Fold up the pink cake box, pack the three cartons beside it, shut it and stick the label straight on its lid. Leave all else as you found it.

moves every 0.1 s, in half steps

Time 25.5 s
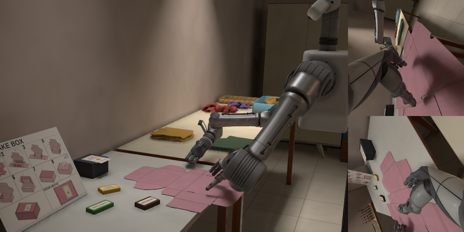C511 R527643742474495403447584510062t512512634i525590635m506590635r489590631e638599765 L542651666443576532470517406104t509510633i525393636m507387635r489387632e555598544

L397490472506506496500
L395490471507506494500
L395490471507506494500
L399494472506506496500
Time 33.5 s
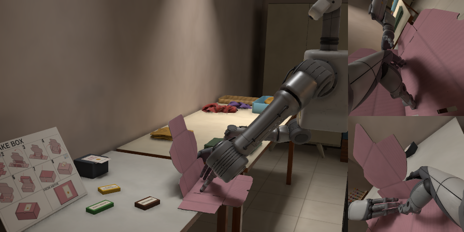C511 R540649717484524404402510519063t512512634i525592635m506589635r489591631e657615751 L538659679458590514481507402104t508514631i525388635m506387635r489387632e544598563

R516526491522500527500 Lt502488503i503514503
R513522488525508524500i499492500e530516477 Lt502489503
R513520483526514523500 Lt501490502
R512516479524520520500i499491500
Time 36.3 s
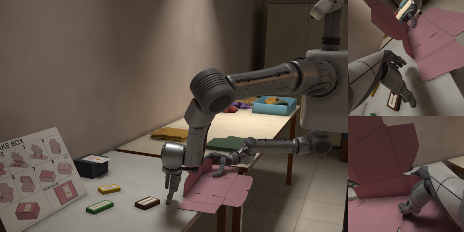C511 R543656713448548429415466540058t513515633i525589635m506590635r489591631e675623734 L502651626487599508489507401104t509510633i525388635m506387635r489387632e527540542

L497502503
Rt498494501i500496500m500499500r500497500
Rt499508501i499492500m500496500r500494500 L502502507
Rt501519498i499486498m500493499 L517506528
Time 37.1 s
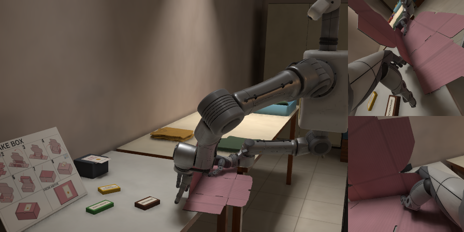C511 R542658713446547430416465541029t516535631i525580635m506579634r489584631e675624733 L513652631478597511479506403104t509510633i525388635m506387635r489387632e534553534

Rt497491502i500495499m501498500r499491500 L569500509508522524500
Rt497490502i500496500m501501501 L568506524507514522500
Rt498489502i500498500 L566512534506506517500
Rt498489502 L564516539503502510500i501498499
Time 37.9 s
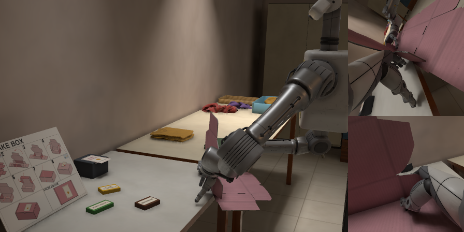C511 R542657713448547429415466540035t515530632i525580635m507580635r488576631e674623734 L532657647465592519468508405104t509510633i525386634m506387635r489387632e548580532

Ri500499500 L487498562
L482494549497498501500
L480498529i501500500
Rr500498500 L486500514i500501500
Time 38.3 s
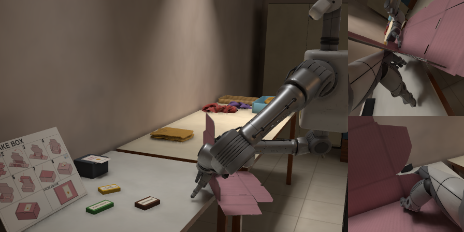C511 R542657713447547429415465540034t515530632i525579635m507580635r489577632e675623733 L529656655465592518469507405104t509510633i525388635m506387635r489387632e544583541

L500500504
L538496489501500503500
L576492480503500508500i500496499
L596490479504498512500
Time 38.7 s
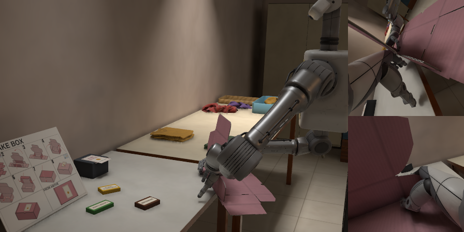C511 R542657712447547429415466541034t515530632i525579635m507580635r489576632e675623733 L538655653462590519469507405104t509510633i525390636m506387635r489387632e549587538

L602492490505498515500
L603496511506500517500i500497499
Rt498489502 L599500531507500520500
L600502542507500520500i502498499
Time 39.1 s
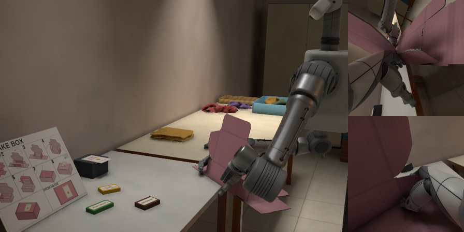C511 R542657712448547429415466540034t515530632i525579635m507581635r489575631e675623733 L558654656451584522470508405104t509510633i523389635m505389636r489387632e567601535

L601502545507500520500i502498499e592578533
L603502545507502520500e593570536
L603502545507502520500i503493498m503495499
L605504544507504520500i503490497m504494499
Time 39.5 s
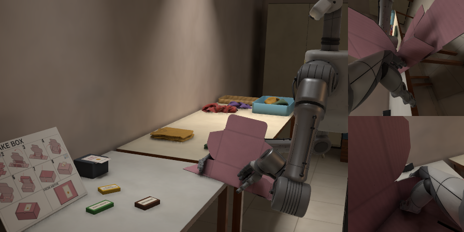C511 R543656713450546427414468539043t514523632i525580635m506583635r489576632e674623735 L577654664440576526472510405101t509510633i523396637m504391636r489387632e588617542

L600512542507504522500i504487496m504494498
L590534532506504524500i505484495m505492498
Rm500498500r500497499 L579550524506504524500i506481494m505490497e601514511
Rr500497499 L558546516504506517500i507479493m506489497e562506506
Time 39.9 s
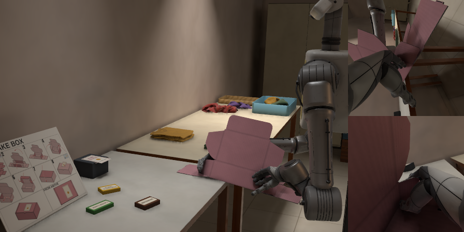C511 R542655711451546426413469538042t514523632i525580635m506583635r489584632e673623735 L592659668427563529473512405101t509510633i520396637m504391635r489387632e613623546

L534530513499508508500i507479493m506490498
Rr500498499 Li508479492m506491498
Li509479492
Rr500499499 L508510514i509479492
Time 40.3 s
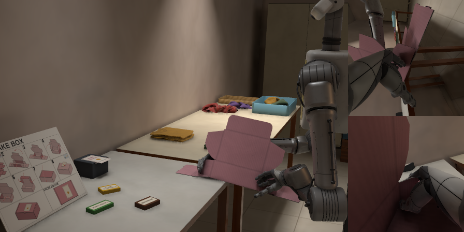C511 R542655711450546426413469539043t514524632i525581635m506584635r489586632e674623735 L594661668426561530471513405104t509510633i520392635m507386635r489387632e616623546

Li510478492m505493499
Rr499499499 L508508512i511479491
R497504507498500499500 L498502506498500499500i512479491
Rr499500500 Li513480491m503497499
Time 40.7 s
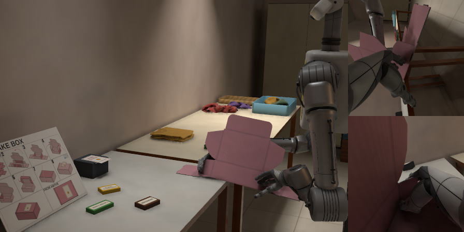C511 R543655712453547426412471537044t514522633i526581635m506583635r489588631e673623736 L594661668426561530472513405104t509510633i525383632m510381634r489387632e617623546

R496506500 L499502508i511489495m498504501
Li507498499m496506501
Li505501500
Li503503501
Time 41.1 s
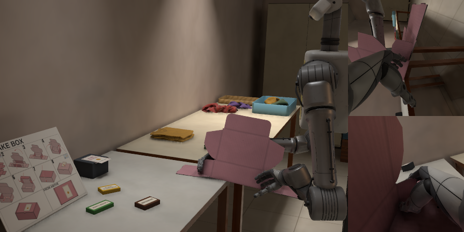C511 R542654712452546426412470538046t513519634i525580635m506581635r489588632e674623736 L593661669427561530472513405104t509510633i532381631m507386635r489387632e617623546

Li502505502
Li500508503
Li497508503
Li494504502
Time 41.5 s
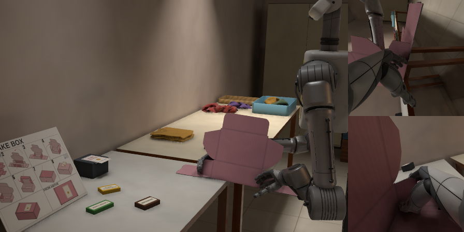C511 R542655712451547426413469538047t513518634i526581635m506581635r488588632e673623736 L593661669427561530471512405104t509510633i530390635m507387635r489387632e617623546

Li494499500
L501500498
R503510497 L499496491
R503514497 L496492481
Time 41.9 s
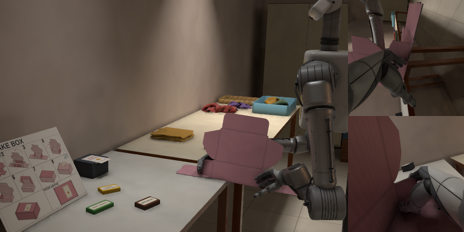C511 R542655712451546426413469538047t513518634i526581635m506581635r488588632e673623736 L593660668427561530471512405104t509510633i525388635m507387635r489387632e616623545

R503518497 L495488473
R501522498 L498488467
L499486463
R503520499 L497488463
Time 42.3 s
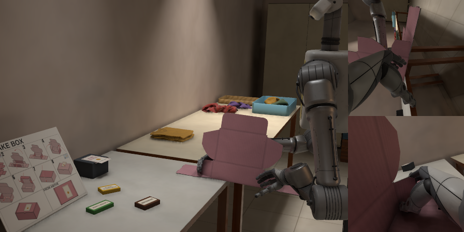C511 R542655712452547426412469537047t514519633i527584635m506581635r488588632e673622736 L593657661427561530471512405104t509510633i525388635m507387635r489387632e616619539

L495492474
L498496489
L499498497
hold
hold
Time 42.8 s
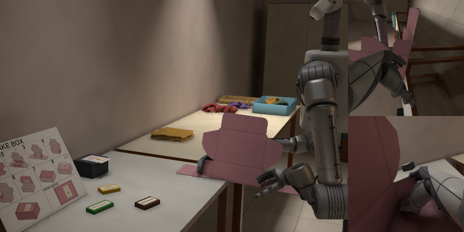C511 R542655712452547426412469537047t514520633i527584635m506581635r488588632e673622737 L593656658427561530471512405104t509510633i525388635m507387635r489387632e616617535

hold
hold
L496502505
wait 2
L503500503t500498501i500501501m500503501r500503500
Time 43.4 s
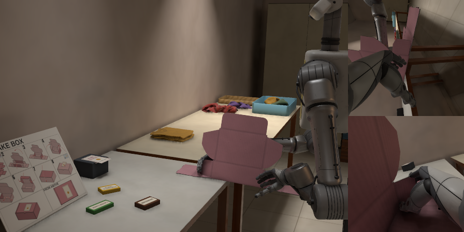C511 R542655712452547426412469537047t514520633i527584635m506581635r488588632e673623736 L592657658427561530471512405104t509510633i525388635m507387635r489387632e616617535

L522496510494504504500i500502501m500503500
L543490516486506508500t501496501i500504501r500501500e511512521
L554486521484508509500t501496500i500505500m500504500r500503500e517516528
L556486521485508507500t500495501i500503500m500502500r500506500e525516531
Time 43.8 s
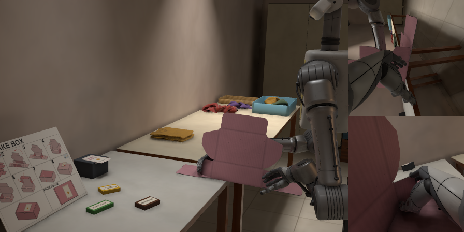C511 R542655712452547426412469537047t514520633i527584635m506581635r488588632e673622737 L600655661425559528467503406098t509506634i525393636m507390635r489390632e619619539

L554486521485508507500t500481503i499509502m500507501e530516533
L552486520484508509500t500499500i500501500m500502500r500501500e532514534
L554486521484508509500t500502498i500502499m500505500r500502500e535514537
L550486519485506507500r500503500e533512536
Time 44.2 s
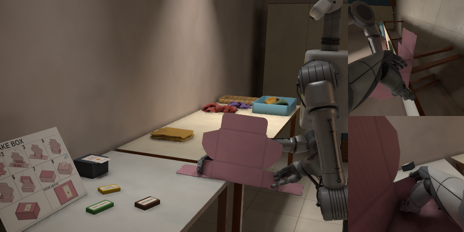C511 R542655712452547426412469537047t514520633i527584635m506581635r488588632e673622736 L612652665422558526462490408088t510500635i525397636m507395636r489395632e626622546

L531492514490504503500t500500499i500502500e502512529
Lt500491501i500505501m500503500e468512518
L497500501t500498500i500501500m500501500e451512516
L510498508496502500500r500503500e476510523
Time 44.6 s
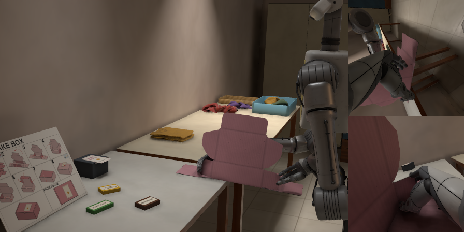C511 R542655712452547426412469537047t514520633i527585635m506581635r488588632e673623736 L616650666422557525461486409080t511496634i525400636m507399635r489397631e622625551

L528494521492504505500t500494500i500502500m500502500r500506500e512512537
L533498536t500500499i500499500m500501500r500500499e513516550
L526504544t500498500i500503500m500504500r500501500e507516554
L514508548498498499500t500497500i500503500m500505500r500504500e514512553
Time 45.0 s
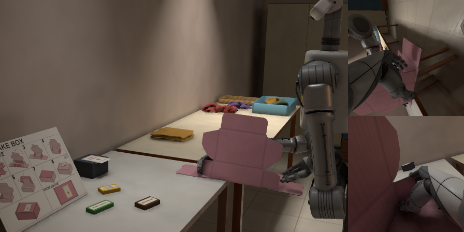C511 R542655712452547426412469537047t514520633i527585635m506581635r488588632e673623736 L622650673421556524460481411079t511496634i525400636m507401635r489400631e623628561

L509510548498496499500i500504500m500505500e523510552
L504510546501490498500t501496500i500504500m500505500r500505500e526508550
L497510542501486498500t501496500i500504500m500505500r500505500
L490508531501488498500t501496500i500503500m500505500r500505500
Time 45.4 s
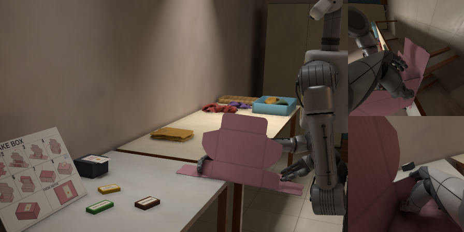C511 R542655712452547426412469537047t514520633i527585635m506581635r488588632e673623736 L623652682419556518466481408068t512491634i525406636m507408635r489407631e629630571

L485506518500490500500t501496500i500504500m500505500r500505500
L479504509500490500500t501496500i500504500m500505500r500505500
L478504507500490500500t501496500i500504500m500505500r500505500
L480504507500490500500t501496500i500504500m500505500r500505500
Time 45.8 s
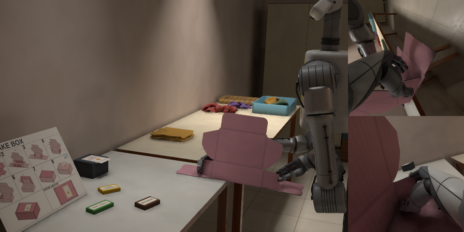C511 R542655712452547426412469537047t514520633i527585635m506581635r488588632e673623736 L620654685418556512473481406057t513485634i525411636m507414636r489414631e631630575

L480504507501490498500t501496500i500505500m500505500r500505500
L480504507501492498500t501496500i500505500m500505500r500505500
L481504506498494499500t501496500i500505500m500504500r500504500
L481504504498494499500t501496501i500506500m500504500r500504500
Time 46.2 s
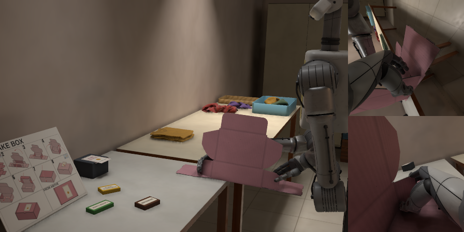C511 R542655712452547426412469537047t514520633i527585635m506581635r488588632e673623736 L616654686418557506479481404046t513481634i525417636m507420636r489420631e631630578

L481502504500494500500i500506500m500504500r500504500
L483502504500494500500t501496500i500506500m500505500r500505500
L484502503500496500500t501494500i500506500
L489502502500498500500t501491498i500505499m500502499
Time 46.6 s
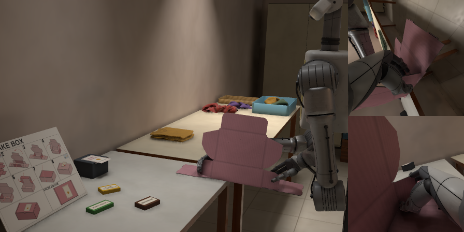C511 R542655712452547426412469537047t514520633i527585635m506581635r488588632e673623736 L613655686418557503483480403034t514475634i525424636m507426636r489425631e631630579

Lt500499500i500502500m500501500
Lt500500501
Lt500502500i500501500r500501500
Lt500497500i500502500m500502500r500502500
Lt501493498i500504499r500505500
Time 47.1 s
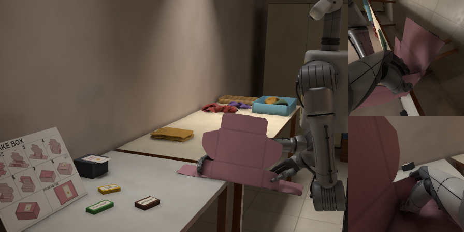C511 R542655712452547426412469537047t514520633i527585635m506581635r488588632e673623736 L612655686418557503483480403029t515472634i525428635m507427635r489427631e631630579

Lt500499500i500501500m500501500r500501500
Lt500499500i500503500m500503500r500502500
Lt500494499i500504499m500503499
Lt502478493i499512496m500507497
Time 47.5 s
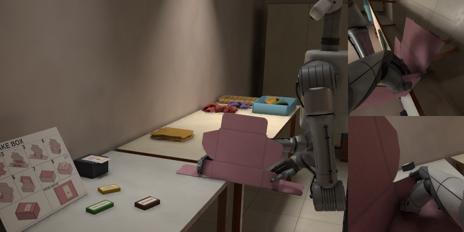C511 R542655712452547426412469537047t514520633i527585635m506581635r488588632e673623736 L612655686418557503483480403021t516468634i525431635m506430635r489430631e631630579

Lt500501500i500500501m500501500
Lt499501501i500499501m500500501r500503500
Lt499493498i500503499m500502500r500505500
Lt503473489i498516494m500509497r500502500
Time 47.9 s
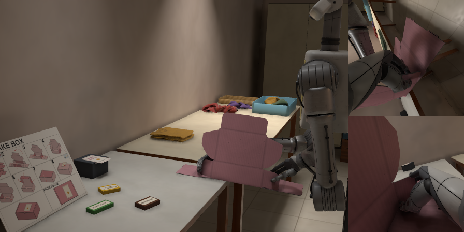C511 R542655712452547426412469537047t514520633i527585635m506581635r488588632e673623736 L612655686418557503483480403010t517461632i524436634m507433635r489433631e631630579

Lt503470486i498517493m499510496r500505500
Lt502477488
Lt502476487i498516493
Lt502475487i498519492m500507498
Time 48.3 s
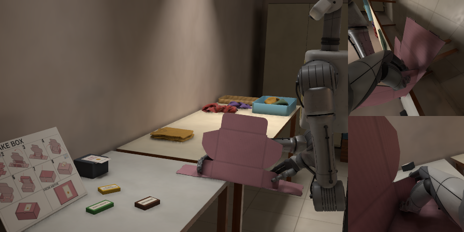C511 R542655712452547426412469537047t514520633i527585635m506581635r488588632e673623736 L612655686418557503483480403000t518452630i524439633m506439633r489437631e631630579

Lt502475487r500503500
Lt502473486i496520491m500508497r500504500
Lt503471485m500508497
Lt503470484i491518492m500507497
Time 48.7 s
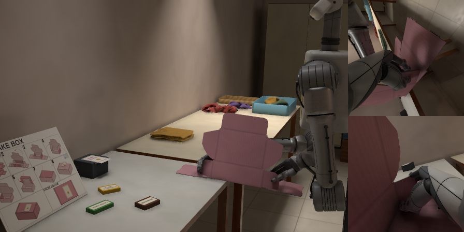C511 R542655712452547426413469538047t514520633i527585635m506581635r488588632e673623736 L612655686418557503484481403000t518455631i531442633m506441633r489440632e631630579

Lt504469483r500506497
Lt504470483i492518491
Lt503471484i494520490
Lt503471484r500504498
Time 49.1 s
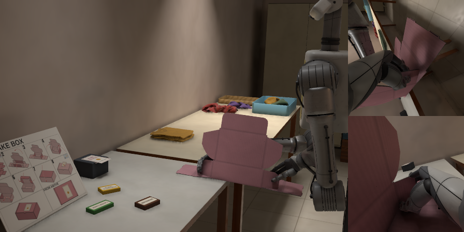C511 R542655712452547426413469538047t514520633i527585635m506581635r488588632e673623736 L612655686418557503483481403000t518453631i525440634m506441634r489441631e631630579

Lt503471484
Lt503471484
Lt503471484
Lt503471484
Lt503471484
L496500499t503471484
Lt503471484
Lt503471484i496521489
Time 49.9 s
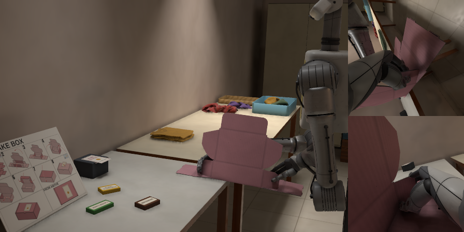C511 R542655712452547426412469537047t514520633i527585635m506581635r488588632e673623736 L612655686418557503483480403000t518453631i525440634m506440634r489441631e631630579

Lt503471484r500504499
Lt503471484
Lt503471484
Lt503471484i493521489
R500518500i497495500 L496500499503500499500t503471484r500505498
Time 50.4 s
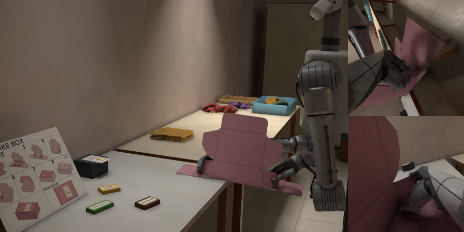C511 R542655712452547426413469538047t514520633i527585635m506581635r488588632e673623736 L612655686418557503483481403000t518454631i527441634m506441634r489441631e631630579

R497518501t499495501i498500501m500505501r500502500 L493496495512500496500t503471484
R493518502t498490500i498506500m500510500r500506500 L493492491518500492500t503471484
R490516503t498488500i498508500m500512500r500507500 L493492491519500490500t503471484
R490514503t498488500i498507499 L493492491517500489500t503471484
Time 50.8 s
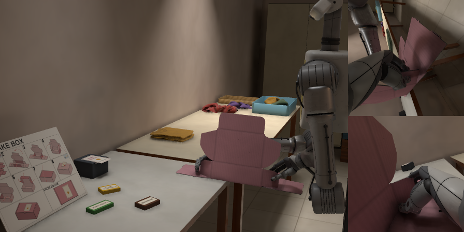C511 R541655713452546426412470538062t513515633i526593636m506592635r488594632e672623737 L611653685421560510482494402000t518454631i527441634m506440634r489441632e628630574

R490514503t498488501i497504500 L493494491514500490500t503471484
R491512501t498488501i498502500 L495494492512500490500t503471484e479498477
Rt498489500 L495494492515500489500t503471484i494522489e479498477
L489494485512502490500t504471484
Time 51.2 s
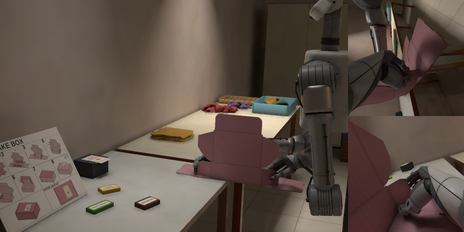C511 R539655713451545425413471539069t512510634i524596635m506594635r488595632e671623737 L611651683426565517482506402000t518454631i526441634m506441634r489441631e624630569

R498514495t498490499i501499500 L479496466t504471484
R497514492i501498500 L469498452501504498500t503471484i495523488
R497514490t498489499 L463500445500504500500t504471484r500503499
R498514489 L459500446500504500500t504471484
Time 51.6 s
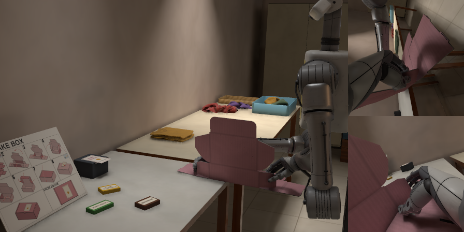C511 R539655713451545426413471539069t512510634i525597635m506594635r488595632e670623736 L605651674428567521479508403000t518454631i525440634m506441633r489443631e619627557

R498514489t498488499i500497500 L456500447498504499500t504471484r500502499e453480444
R499514487t498487499i500496500 L455500451498504499500t504471484r500501500e450478447
R499514487t498486499i501495500 L451500454497504501500t504470484e451474449
R499514487i501494501 L446500456497504501500t504470484e451474454
